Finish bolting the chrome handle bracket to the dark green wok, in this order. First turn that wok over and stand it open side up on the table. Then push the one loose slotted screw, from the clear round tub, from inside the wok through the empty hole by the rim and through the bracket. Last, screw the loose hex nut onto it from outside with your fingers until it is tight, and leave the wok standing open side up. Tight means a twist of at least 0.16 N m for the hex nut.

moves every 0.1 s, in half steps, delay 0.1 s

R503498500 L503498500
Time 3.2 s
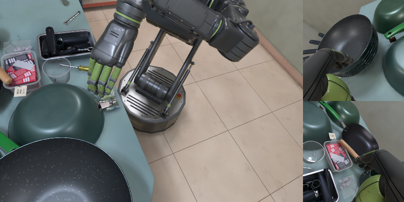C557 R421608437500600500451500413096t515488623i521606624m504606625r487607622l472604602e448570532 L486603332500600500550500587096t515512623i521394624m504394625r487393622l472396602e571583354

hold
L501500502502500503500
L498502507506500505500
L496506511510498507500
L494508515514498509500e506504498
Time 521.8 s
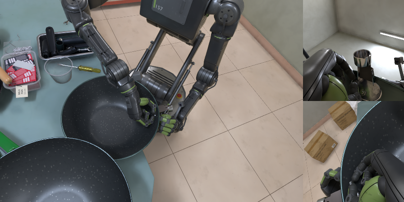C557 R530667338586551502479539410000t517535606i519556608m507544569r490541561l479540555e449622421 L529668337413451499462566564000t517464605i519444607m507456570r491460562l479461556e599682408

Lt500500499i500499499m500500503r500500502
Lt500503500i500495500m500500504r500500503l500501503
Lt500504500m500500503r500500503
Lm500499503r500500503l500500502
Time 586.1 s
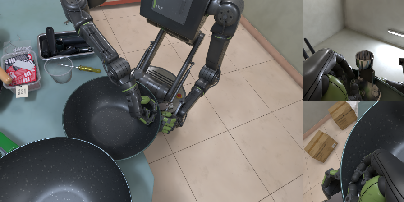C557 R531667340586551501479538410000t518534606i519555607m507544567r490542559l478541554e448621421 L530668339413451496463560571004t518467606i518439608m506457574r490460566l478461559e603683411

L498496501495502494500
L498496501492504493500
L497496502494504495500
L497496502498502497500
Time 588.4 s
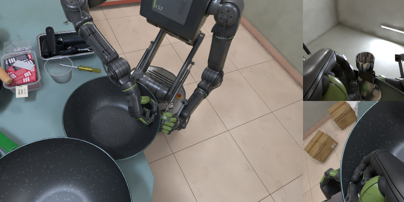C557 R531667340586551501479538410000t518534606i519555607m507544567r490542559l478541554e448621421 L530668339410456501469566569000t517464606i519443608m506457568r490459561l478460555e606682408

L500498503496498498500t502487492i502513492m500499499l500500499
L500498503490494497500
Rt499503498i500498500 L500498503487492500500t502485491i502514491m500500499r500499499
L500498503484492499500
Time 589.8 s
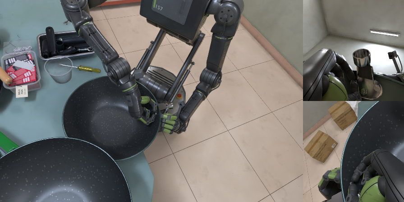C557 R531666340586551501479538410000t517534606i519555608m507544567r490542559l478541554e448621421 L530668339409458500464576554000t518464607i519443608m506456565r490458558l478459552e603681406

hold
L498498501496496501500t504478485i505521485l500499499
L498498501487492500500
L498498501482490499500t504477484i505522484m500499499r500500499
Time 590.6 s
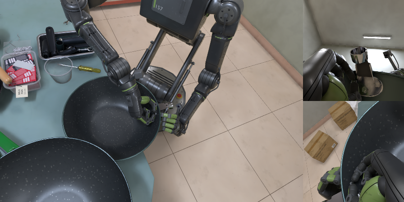C557 R531666340586551501479538410000t517535606i519555608m507544567r490542559l478541554e448621421 L530668339409458499461583539000t518463607i518443608m506455563r490457556l478458551e600681403

L498496501493496500500
hold
hold
hold
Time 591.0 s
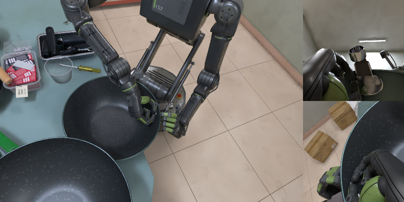C557 R531666340586551501479538410000t517535606i519555608m507544567r490542559l478541554e448621421 L530667339409458498459586532000t518464607i518443608m506455563r490457556l478458551e599681402

hold
Lt502487492i503513492
Lt501500500i500501500
Lt500502500i500498500
Lt500505500i499495500
hold
L500498503t500503500
hold
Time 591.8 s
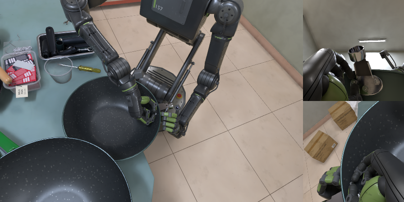C557 R531666340586551501479538410000t517535606i519555608m507544567r490542559l478541554e448621421 L530667339409458498459586532005t518468607i518440608m506455563r490457556l478458551e599681402

Li500499500m500501502r500501501l500501501
Li500499500
Lm500500501
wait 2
L498498501507504500500
L498498501518510501500
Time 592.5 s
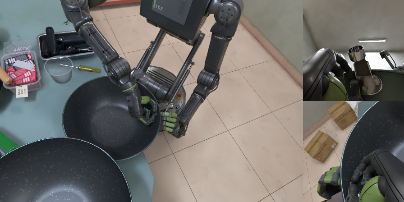C557 R531666340586551501479538410000t517535606i519555608m507544567r490542559l478541554e448621421 L530667340409458498459586532007t518468607i518438608m506455565r490458557l478459552e599681402

L500500503527516502500
L500500503530518503500i500499501
Rt501503499i501497499 L500498500531516501500t500499500m500500501r500500501l501500501
L500498500531516501500
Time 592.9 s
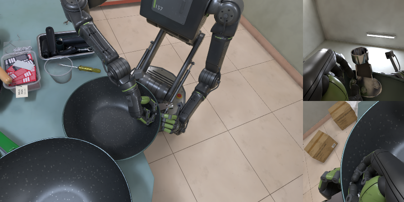C557 R531666340586551501479538410000t517535606i519555608m507544567r490542559l478541554e448621421 L530668340410457500463578551007t518468607i518438608m506455565r490458557l478459552e602681405

L500498503531516504500
L498500504530516503500i499500500
L497500502531516501500
L498498501530516503500
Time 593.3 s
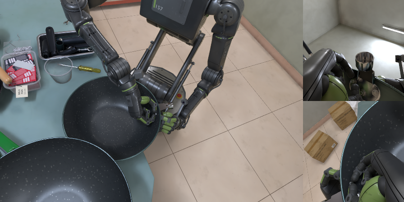C557 R531667340586551501479538410000t517535606i519555608m507544567r490542559l478541554e448621421 L530668340411455501469562572006t518468607i518438608m506455566r490458558l478459553e607682409

L500498503530518503500t500501500
L498498504530518503500
L497498502531516501500
L497496502531516501500
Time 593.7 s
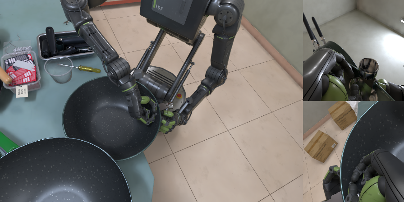C557 R531667340586551501479538410000t517535606i519555608m507544567r490542559l478541554e448621421 L530668340412453502479543588006t517467606i518438608m506455566r490458558l478459553e612681412

L498496504530516503500
L497498502530516503500i499500501
L497498502524512502500
L498498501510506500500i499499502
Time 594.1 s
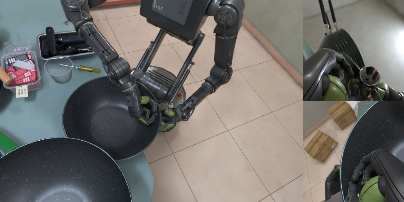C557 R531667340586551501479538410000t517535606i519555608m507544567r490542559l478541554e448621421 L529668340413451502491520597006t518468607i518439607m506455566r490458558l478459553e618680413

hold
hold
L497496502i499498501
L500496503t500498499i500502499m500501508r500502507l501502506
L501494502t500493497i501506497m500501507r500501506l501502505
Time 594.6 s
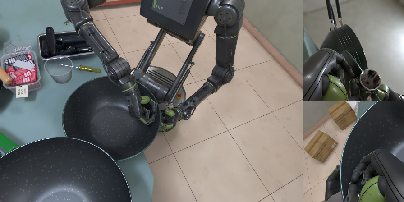C557 R531667340586551501479538410000t517535606i519555608m507544567r490542559l478541554e448621421 L530668340413451502493515599006t518468607i518439608m506455566r490458559l478459553e620679413

L501494502t501489495i502511495m500500502r500500501l500500501
Ri500496498 Lt501488494i502511494m500500497r500500497l500500497
Lt500501501i500498501m500500502r500500502l500500502
Lt500502502m500501504r500501503l500500502
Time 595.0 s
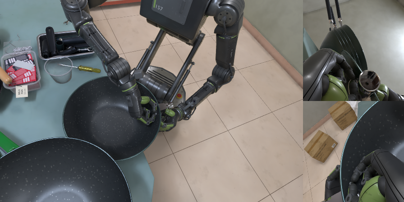C557 R531667340586551501479538410000t517535606i519555608m507544567r490542559l478541554e448621421 L530668340413451502493516598000t518464605i518442607m506456569r490459561l479461555e620679413

L500496503i500497502r500501503l500500502
Li500499501m500500502r500500502l500500502
Li499499501
Lt500495499i500504500
Li500505500
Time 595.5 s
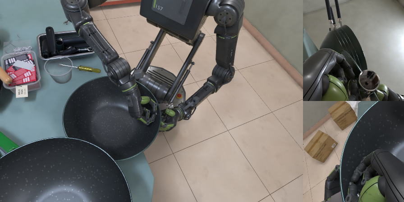C557 R531667340586551501479538410000t517535606i519555608m507544567r490542559l478541554e448621421 L530668340413451502493516598002t518466607i518441608m506457574r490460566l478461560e620679413

hold
Lt501498498i501504498
Lt502488492i503512492m500500498r500500497l501500498
Lt503480485i504519486m500500497
Lt503477484i505521485m500500497r500500497l501500497
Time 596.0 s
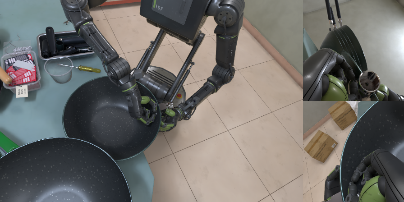C557 R531667340586551501479538410000t517535606i519555608m507544567r490542559l478541554e448621421 L530668340413451502493516598000t518464606i518443608m507457573r490460565l479461559e620679413

Lt503476483i505522484m500500497r500500497
Lm500500497r500500497l500500497
Lm500500497r500500497
L500496503493496500500m500500497r500500497l500499498
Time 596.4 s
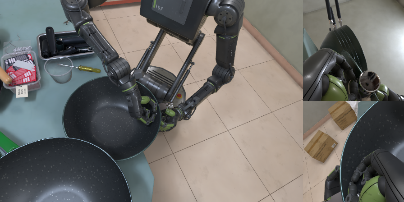C557 R531667340586551501479538410000t517535606i519555608m507544567r490542559l478541554e448621421 L530668340413451502493516598000t518463607i519443608m507457569r490460561l479461555e620679413

L500496503482490499500m500500497r500500497l500499498
L498496501472486496500
L498496501468484497500m500500497r500499498l500499498
Ri500500499 L498496501469484499500
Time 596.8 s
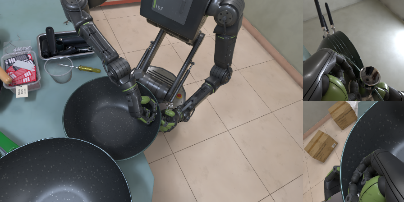C557 R531667340586551501479538410000t517535606i519552606m507544567r490542559l478541554e448621421 L530668340412453502486531594000t518463607i518443608m507457566r490460558l479460553e617680413

Rt501504499i500499500 L498496501470484497500
L500494503469484496500m500499499r499499499l500499499
L500494503468484497500
L498494504476488498500
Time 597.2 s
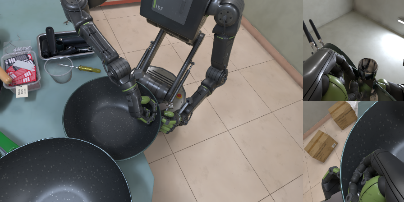C557 R531667340586551501479538410000t517536606i519551606m507544567r490542559l478541554e448621421 L530668340411455502476551582000t518463607i518443608m507456563r490459557l478458551e612681411

L498496504m500499499r500498499
hold
R500498503 L500498503
hold
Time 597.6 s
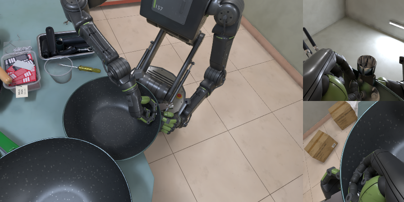C557 R531667340586551501479538410000t517536606i519551606m507544567r490542559l478541554e448621421 L530668340410455502473558577000t518463607i518443608m507455562r490457556l478458551e610681410

hold
Rt500503499i500499500
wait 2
L500496503490494500500
L500496503476486498500
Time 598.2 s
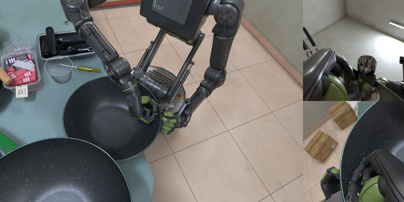C557 R531666340586551501479538410000t517537606i519550606m507544567r490542559l478541554e448621421 L530668340410456502473558577000t518463607i519443608m507455562r490457556l478458551e610681410

L500496503470482497500
L500496503469482499500
L500496503467482500500
L500496503466482498500
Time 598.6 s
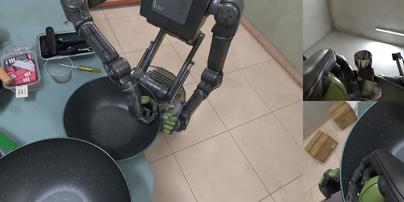C557 R531666340586551501479538410000t517537606i519550607m507544567r490542559l478541554e448621421 L530668339410457500465573558000t518463607i518443608m507455562r490457556l478458551e605682407

L500494503468482497500
L500494503468482497500
L500494503477488500500
hold
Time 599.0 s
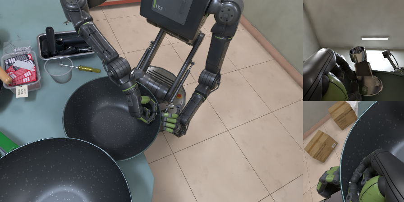C557 R531667340586551501479538410000t517537606i519550607m507544567r490542559l478541554e448621421 L530668339409458498460585534000t518463607i518443608m507455562r490457556l478458551e601681403

Rt501504499i500499500
hold
hold
hold
hold
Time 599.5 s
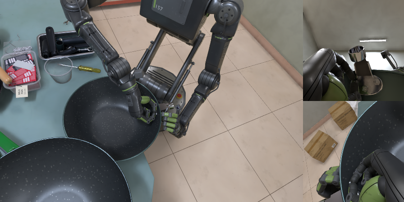C557 R531667340586551501479538410000t517537606i519550607m507544567r490542559l478541554e448621421 L530668339409458498460585533000t518463607i518443608m507455562r490457556l478458551e600681402

hold
hold
hold
hold
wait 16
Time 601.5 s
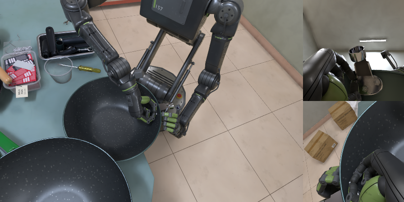C557 R531667340586551501479538410000t517537606i519550607m507544567r490542559l478541554e448621421 L530668339409458498460585532000t518463607i518443608m507455562r490457556l478458551e600681402

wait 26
R500498503 L500498503
hold
Rt500504498i500498499
hold
hold
